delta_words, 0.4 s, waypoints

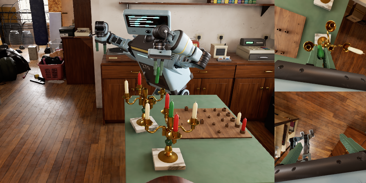R -296 468 2027, 0 100 0, -63 0 78, 110. L 112 392 1215, -5 97 -25, -99 -9 -13, 17. Base. Camera 702, 0 38 93, 100 -1 0

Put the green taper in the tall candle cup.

R right 1 down 1 tipaway 0 L left 60 near 5 tipaway 2 cw 9 tipright 5 close 5 B500500500
